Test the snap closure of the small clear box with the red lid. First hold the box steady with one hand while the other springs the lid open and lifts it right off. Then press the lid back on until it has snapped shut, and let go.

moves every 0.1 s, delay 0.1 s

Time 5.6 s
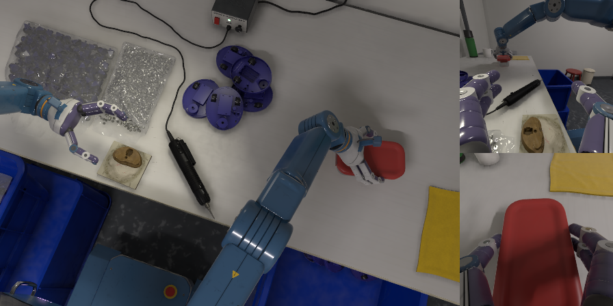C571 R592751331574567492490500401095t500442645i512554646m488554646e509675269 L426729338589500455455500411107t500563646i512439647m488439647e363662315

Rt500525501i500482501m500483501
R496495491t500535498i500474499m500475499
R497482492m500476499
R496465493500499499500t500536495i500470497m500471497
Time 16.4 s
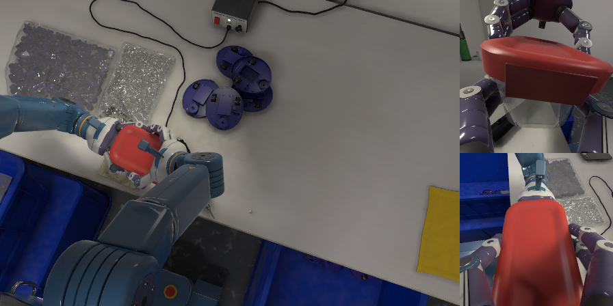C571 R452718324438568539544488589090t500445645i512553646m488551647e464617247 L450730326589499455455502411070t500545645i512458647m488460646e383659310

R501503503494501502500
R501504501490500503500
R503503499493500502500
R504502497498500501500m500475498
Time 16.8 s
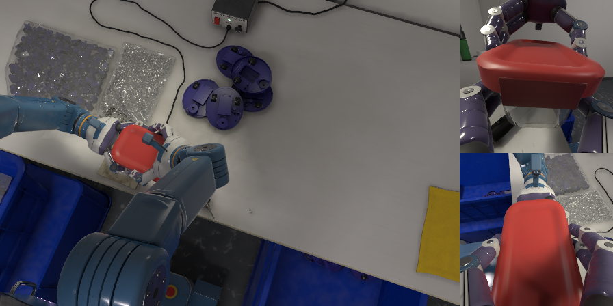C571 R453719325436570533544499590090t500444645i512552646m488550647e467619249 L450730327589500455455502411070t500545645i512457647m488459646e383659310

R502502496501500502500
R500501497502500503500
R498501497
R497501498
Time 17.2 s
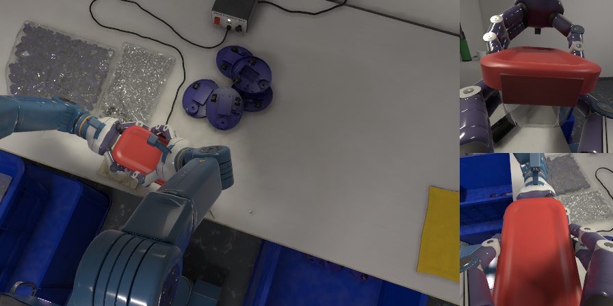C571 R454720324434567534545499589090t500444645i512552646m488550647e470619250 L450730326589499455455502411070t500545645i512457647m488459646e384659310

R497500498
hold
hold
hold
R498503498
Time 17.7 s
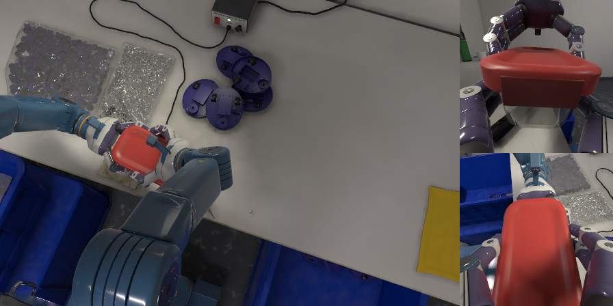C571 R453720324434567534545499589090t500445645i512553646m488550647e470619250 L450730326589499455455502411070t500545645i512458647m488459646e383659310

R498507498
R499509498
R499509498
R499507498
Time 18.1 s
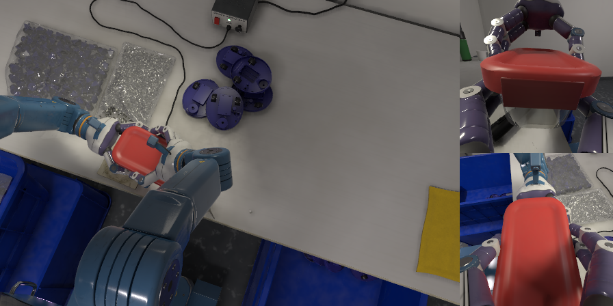C571 R453722324434567534545499589089t500445645i512553646m488550647e470620251 L450731326589500455455502411070t500545645i512457647m488459646e383660310

Rm500473498
R498501498
R498496498
R498497498
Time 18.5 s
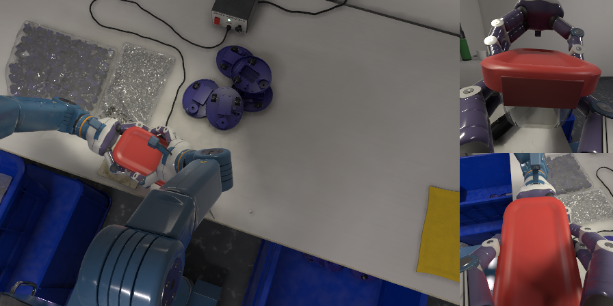C571 R453721324434567534545499589089t500445645i512553646m488550647e470620250 L450731326589500455455502411070t500545645i512458647m488459646e383659310

hold
hold
Lt500474496i500522497m500522497
Lt500491500i500508500m500508500
Lt500501500i500499500m500499500
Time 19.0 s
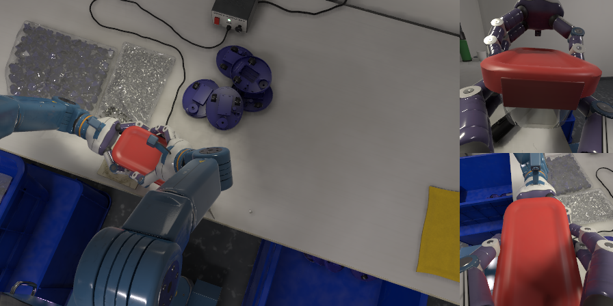C571 R453721324434567534545499589089t500445645i512553646m488550647e470620250 L450730326589499455455503411070t500545645i512457647m488459646e383659310

Lt500503500i500497500m500497500
Lt500505500i500495500m500495500
Lt500506500i500492500m500492500
Lt500503500i500491500m500492500
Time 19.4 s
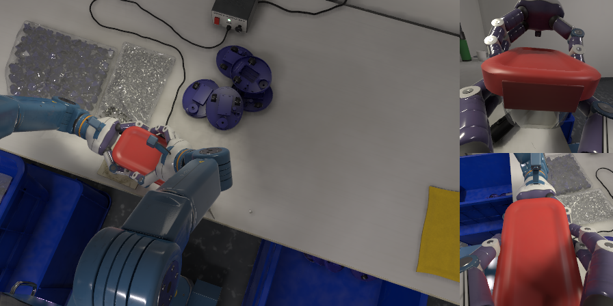C571 R453721324434567534545498589089t500445645i512553646m488550647e470620250 L450730326589499455455502411077t500550645i512456647m488455647e383659310

Li500491499m500496500
Li500491499
Li500490499
L496498500t500504500i500485499m500496500
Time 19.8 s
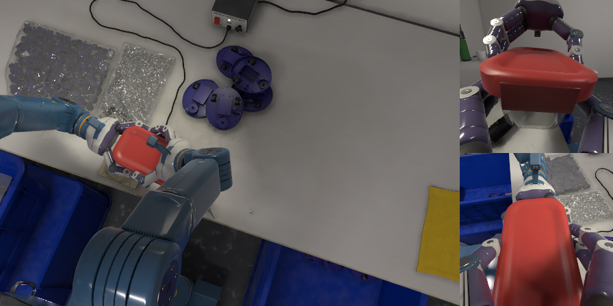C571 R453721325434567534545498589090t500445645i512553646m488550647e470620250 L450730326589499455455502411083t500551645i512454647m488449647e383659310

L479499509t500514500i500473497m500487500
L460499519i500471496m500487500
L450500524i500482497
R499498499 L450501523i500501501
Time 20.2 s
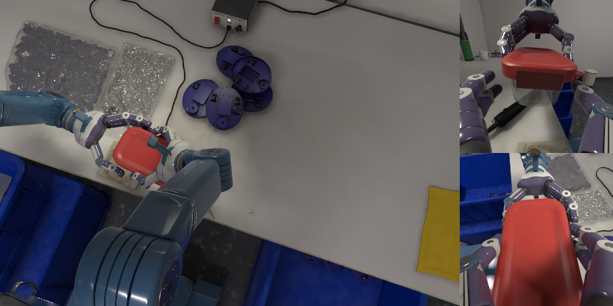C571 R453721324434567534545499589089t500445645i512553646m488550647e470620251 L436730333589499455455502411115t500564646i512427644m488437647e371661314

R507498498500504501500 L459501518i500508502
R516499498500510501500 L469500513i500509502
R527500498500516501500 L482499506
R536500499500521500500
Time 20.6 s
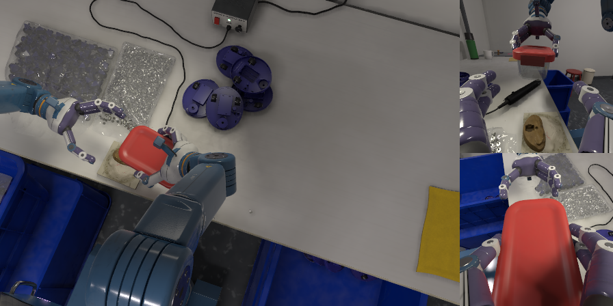C571 R460722325438566542556500583089t500445645i512553646m488550647e476619248 L423730340589499455455502411113t500565645i512435646m488436647e361664316

R542501499500525500500
R546501499500528500500
R548501499500530500500
R548501499500530500500
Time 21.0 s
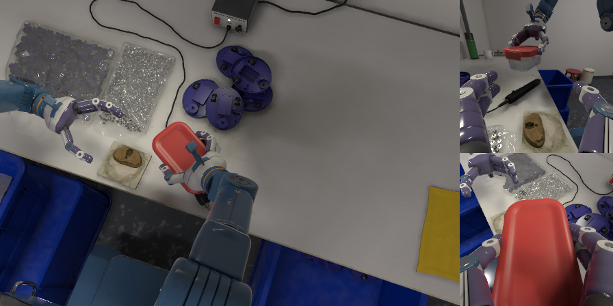C571 R479722325458566562583501556089t500445645i512553646m488550647e493617238 L423730340589499455455502411113t500566645i512436646m488436647e361664316

R548501499499529500500
R549502498499529500500
R548502498499529500500
R547502497500529500500
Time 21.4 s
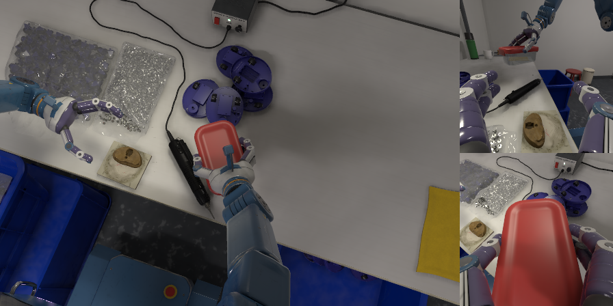C571 R500723326485566573598503518089t500445645i512553646m488550647e505619230 L423730340589499455455502411113t500566645i512436646m488436647e361664316

R546500498500528499500
R546500499500528499500
R548500500500529499500
R548501501499530499500
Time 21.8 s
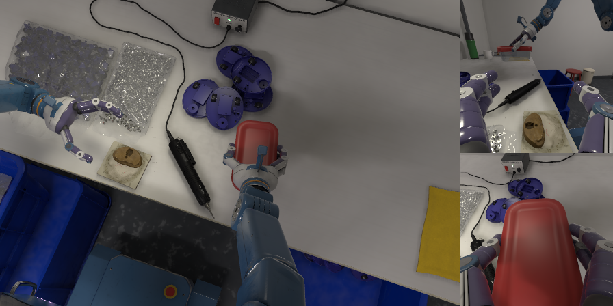C571 R520724327514566573598503478089t500445645i512553646m488550647e508621230 L423730340589499455455502411113t500566645i512436646m488436647e361664316

R548501501499530499500
R547500502500529499500
R549500502500530499500
R550500501499530499500
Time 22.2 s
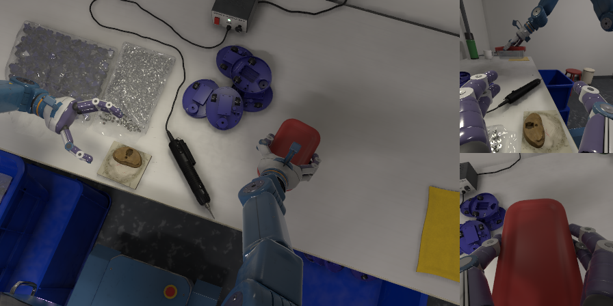C571 R540726328542567561580504441089t500445645i512553646m488550647e506624237 L423730340589499455455502411113t500566645i512436646m488436647e361664316

R550500501499530500500
R548501501500530500500
R548501501500530499500
R548501501499530499500
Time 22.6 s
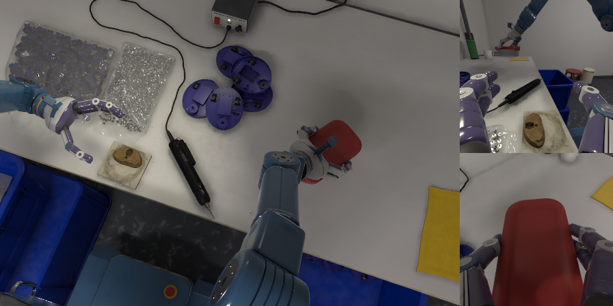C571 R562727329563568537548504412089t500445645i512553646m488550647e506630247 L423730340589499455455502411113t500566645i512436646m488436647e361664316

R547501501499529500500
R547502501500529500500
R543510500500526499500
R538520500500524499500
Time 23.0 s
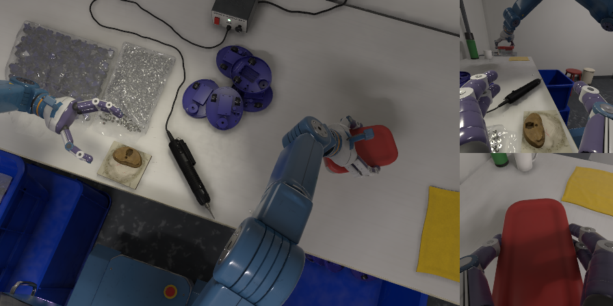C571 R583729330572569509509503400089t500445645i512553646m488550647e508646259 L423730340589499455455502411113t500566645i512436646m488436647e361664316

R527528498500518499500
R515534497500511499500
R506533495500506499500
R500529494
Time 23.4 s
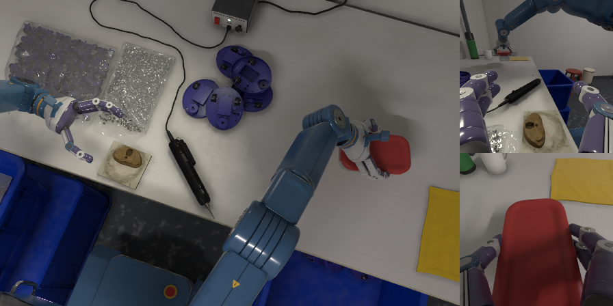C571 R591743331572569494490502400089t500445645i512553646m488550647e510667267 L423730340589499455455502411113t500566645i512436646m488436647e361664316

R497522493500501499500
R496516492
R497508493
hold
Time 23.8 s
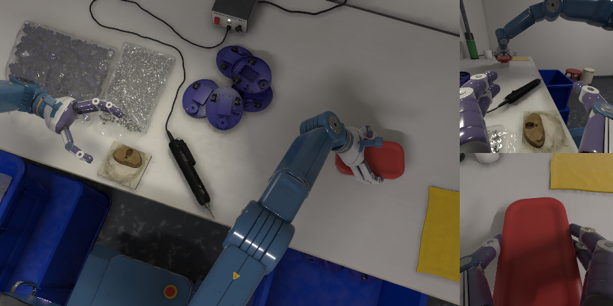C571 R591751331572569494490502401089t500445645i512553646m488550647e510674269 L423730340589499455455502411113t500566645i512436646m488436647e361664316

hold
R497499492500500500500
hold
Rt500534498i500472499m500475498
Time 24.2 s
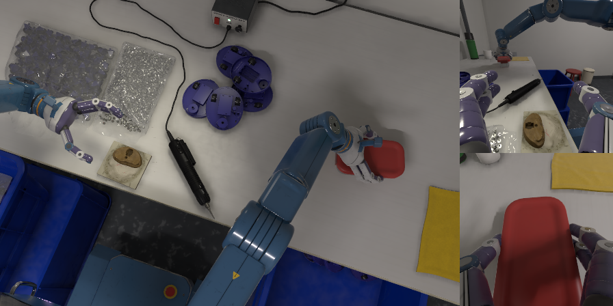C571 R592751331573569495490503401089t500445645i512553646m488550647e510674269 L423730340589499455455502411113t500566645i512436646m488436647e361664316

Rt500516501i500486501m500488500
R497500491t500499500i500501500m500500501
Rt500498500i500502500m500502500
Rt500496500i500504500m500504500
Rt500491500i500510500m500510500
Rm500511500
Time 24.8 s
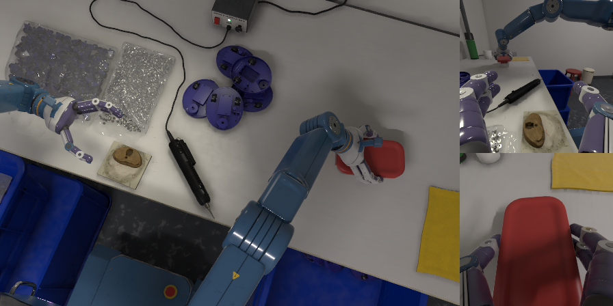C571 R592752331572569494490503401097t500441645i512556646m488553647e510675269 L423730340589499455455502411113t500566645i512436646m488436647e361664316

Rt500496500i500505500m500507499
Rt500501500
Ri500499500
Ri500499500
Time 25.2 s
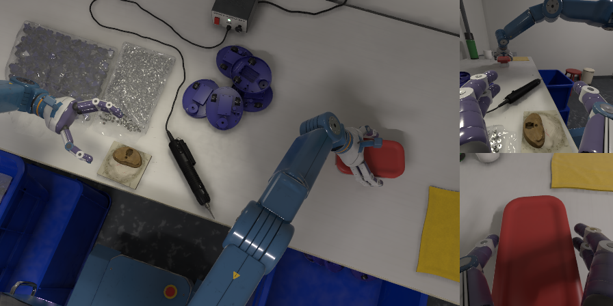C571 R592752331572569494490502401109t500436645i512563646m488562646e510675269 L423730340589499455455502411113t500566645i512436646m488436647e361664316

R493490492t500492500i500508500m500509500
R486479494
R477466495
R471459495
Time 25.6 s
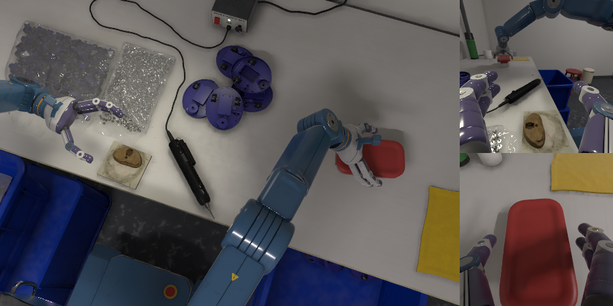C571 R587744332572569495490503401125t500428645i512571646m488570646e508665268 L423730340589499455455502411113t500566645i512436646m488436647e361664316

R469455496500500500500
R470455497
R474460497
R479468497
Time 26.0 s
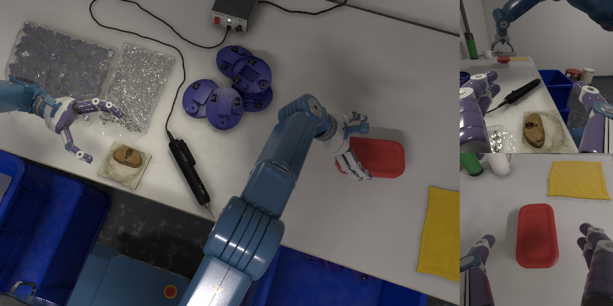C571 R575727332573569496491503400126t500428645i512571646m488571646e501648265 L423730340589499455455502411113t500566645i512436646m488436647e361664316

R486479497
R494490497
hold
R500499497
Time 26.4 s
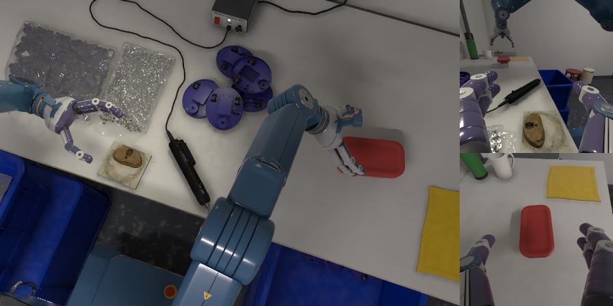C571 R571721332572569495490503401126t500428645i512571646m488571646e499645264 L423730340589499455455502411113t500566645i512436646m488436647e361664316

hold
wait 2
R500499497
hold
hold
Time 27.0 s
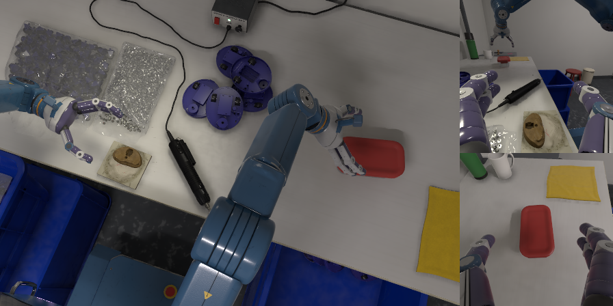C571 R572722332572569495490503401126t500428645i512571646m488571646e499645264 L423730340589499455455502411113t500566645i512436646m488436647e361664316

hold
hold
hold
hold
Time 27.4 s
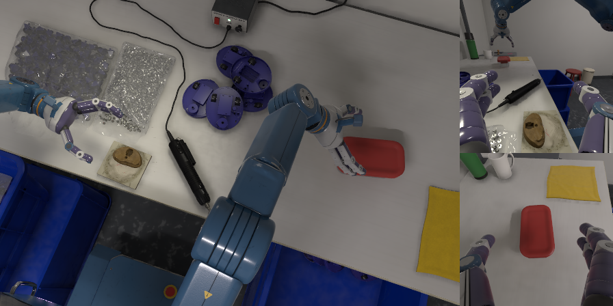C571 R572722332572569495490503401126t500428645i512571646m488571646e499645264 L423730340589499455455502411113t500566645i512436646m488436647e361664316

hold
hold
hold
